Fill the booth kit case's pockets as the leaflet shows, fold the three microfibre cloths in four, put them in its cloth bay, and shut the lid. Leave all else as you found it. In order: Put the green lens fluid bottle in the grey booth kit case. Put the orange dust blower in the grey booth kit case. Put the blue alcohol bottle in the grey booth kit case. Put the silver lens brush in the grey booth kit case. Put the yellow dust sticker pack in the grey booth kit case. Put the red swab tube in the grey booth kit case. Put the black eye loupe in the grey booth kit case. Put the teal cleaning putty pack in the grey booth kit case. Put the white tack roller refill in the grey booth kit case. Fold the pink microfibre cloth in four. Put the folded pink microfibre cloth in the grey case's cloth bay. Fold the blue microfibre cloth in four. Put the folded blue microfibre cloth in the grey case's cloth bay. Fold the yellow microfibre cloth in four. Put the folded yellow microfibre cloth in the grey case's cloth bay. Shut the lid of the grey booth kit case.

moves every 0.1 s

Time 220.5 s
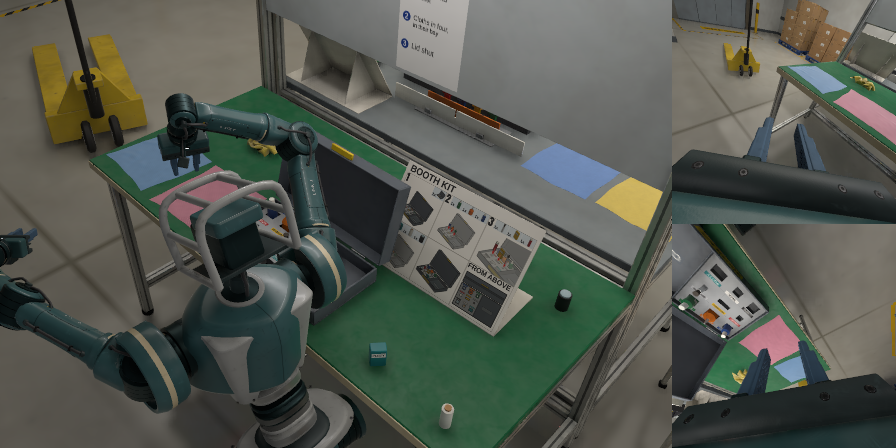C541 R411738578487594531408500462040e478722588 L296795584510535593599494492030e338754480

B451510501
B448510501
B454509501
B467506501
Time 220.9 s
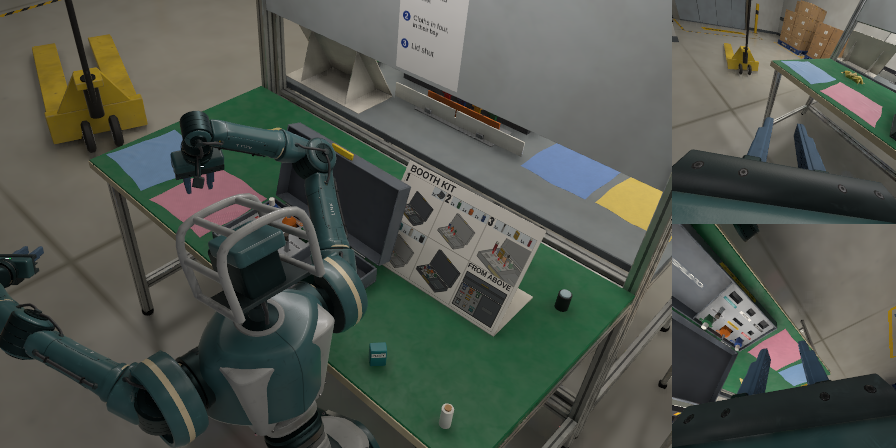C541 R422738560487594531408500461040e489722570 L307794565509535593600494492030e349754462

B484503500
hold
hold
hold
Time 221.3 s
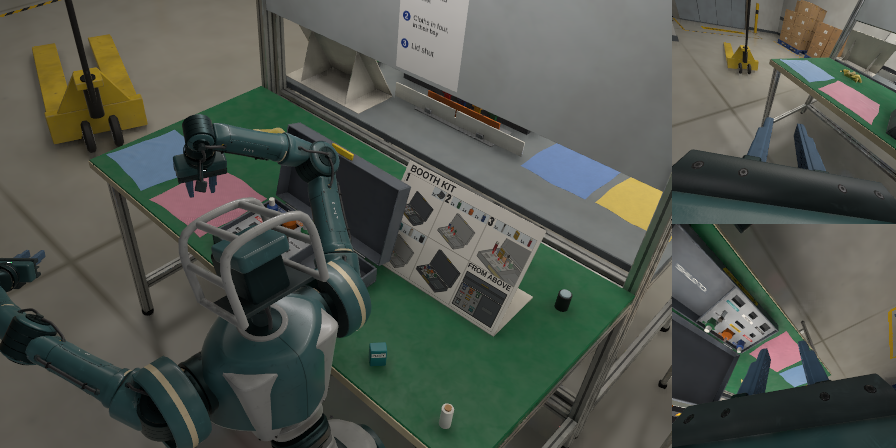C541 R423738559487594531408500461040e491722567 L308795564509535593600494492030e351754459

hold
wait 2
R500499500 L500499500
R500496500e500496500 L500496500e500496500
R500490500e500490500 L500490500e500490500
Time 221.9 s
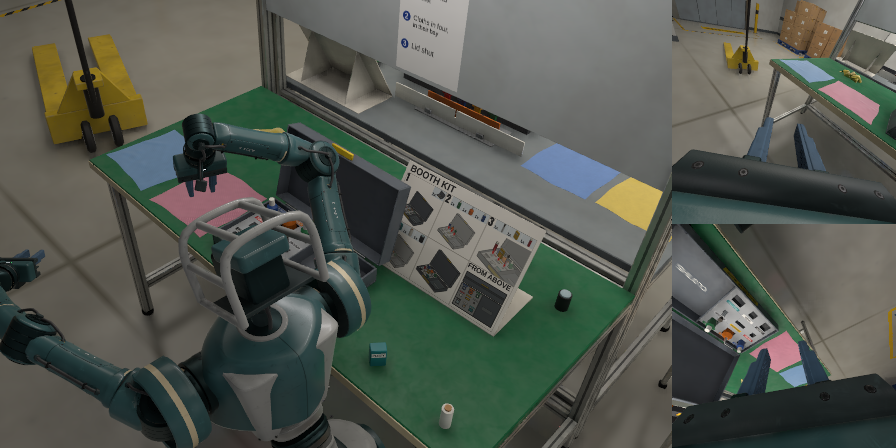C541 R423738558487594531408500461040e491722567 L308794564509535593600494492030e351754459

R500484500e500484500 L500484500e500484500
R500479500e500480500 L500479500e500480500
R500475500e499477499 L500475500e500476500
R500473500e499476498 L500473500e500475500
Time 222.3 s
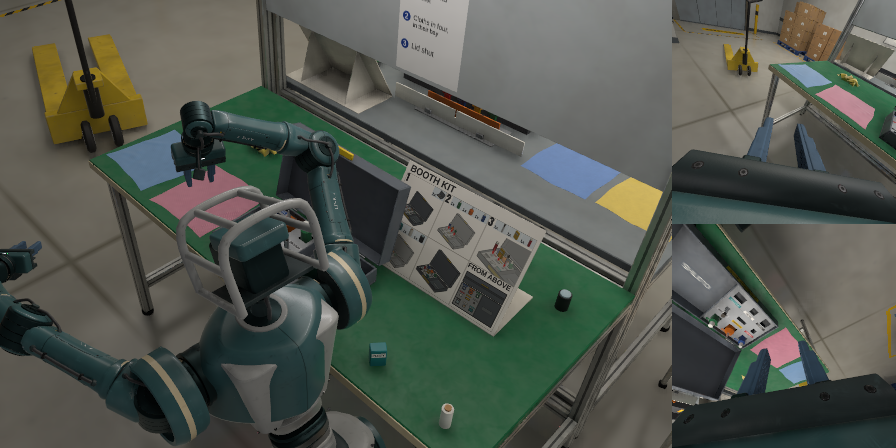C541 R423729558487594531408500461040e491714566 L307786564509535593600494492030e351746459

R500476500e500477499 L500476500e500477500
R500478500e500478500 L500477500e500477500
R500478500e500478500 L500477500e500477500
R500479500e500479500 L500479500e500479500
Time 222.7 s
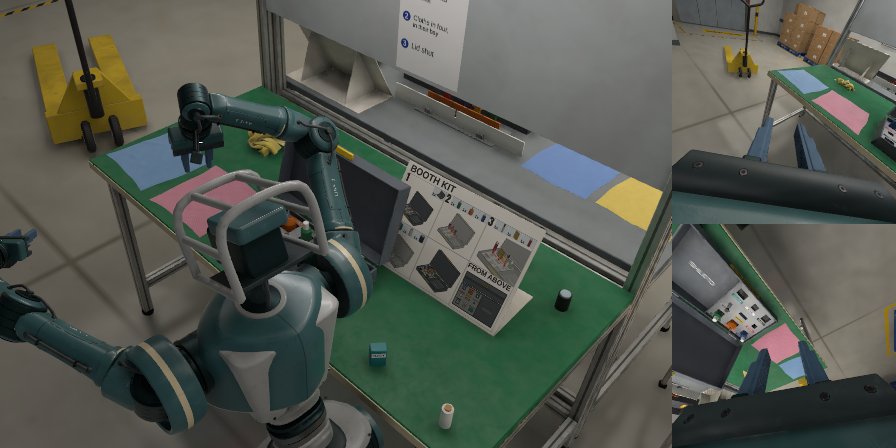C541 R423719558487594531408500461040e490704566 L307775564509535593600494492030e351736459

R500479500e500479500 L500480500e500479500
R500479500e500478500 L500479500e500478500
R500478500e500478500 L500477500e500478500
R500480500e500479500 L500479500e500479500
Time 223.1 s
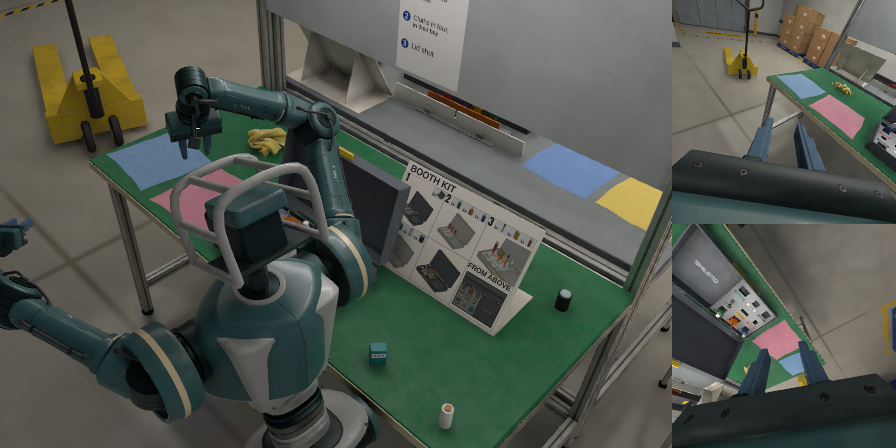C541 R423710558487594531408500461040e490695566 L308766564509535593600494492030e351727459

R500480500e500479500 L500480500e500480500
R500480500e500480500 L500481500e500480500
R500479500e500480500 L500479500e500480500
R500480500e500480500 L500480500e500480500
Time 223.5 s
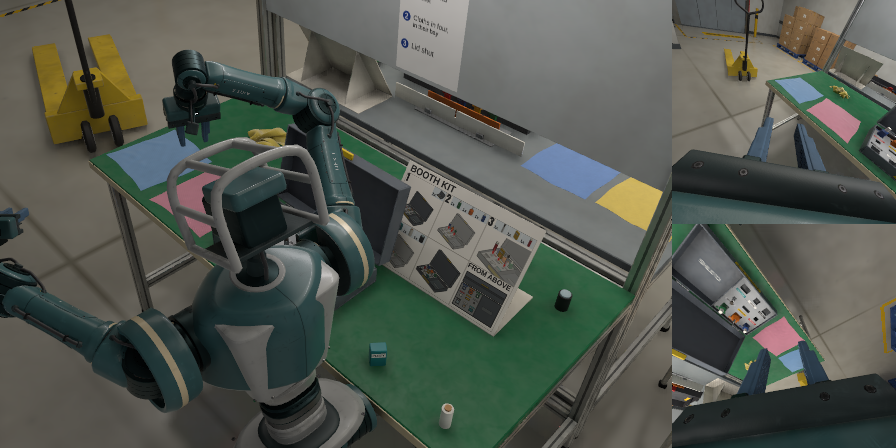C541 R423701558487594531408500461040e490687566 L308758564509535593600494492030e351718459

R500480500e500480500 L500480500e500480500
R500480500e500480500 L500481500e500480500
R500481500e500480501 L500481500e500481500
R500486500e501481503 L500485500e499483500
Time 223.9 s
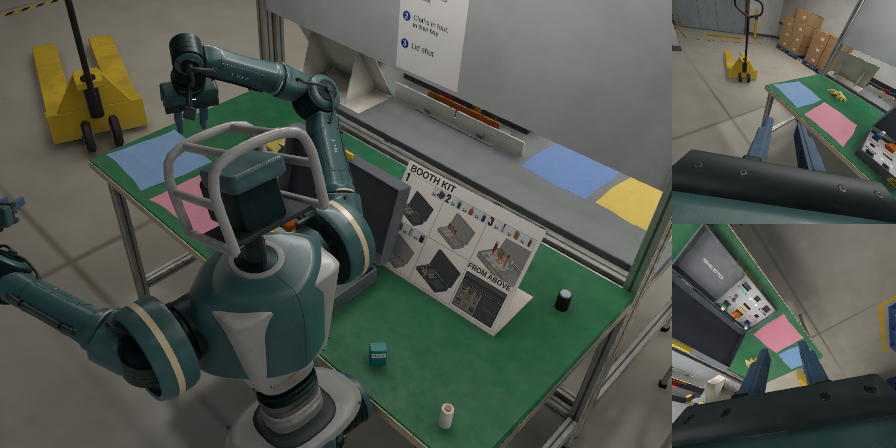C541 R423694558487594531408500461040e490678566 L308751564509535593600494492030e351710459

R500491500e502488503 L500491500e499488500
hold
L500500500
R500498500 L500498500
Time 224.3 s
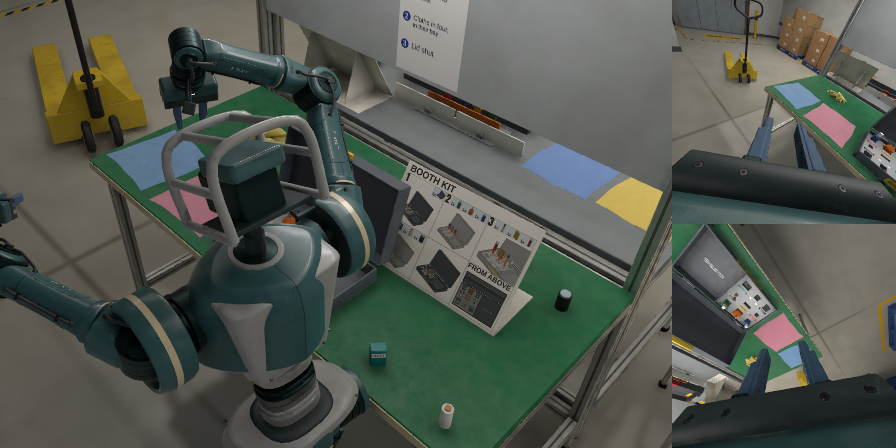C541 R423691558487594531408500461040e491675567 L308748564509535593600494492030e351707459

R500497500 L500496500
R500496500e500496500 L500496500e500496500
R500496500e501495500 L500496500
R500496500e501495500 L500496500
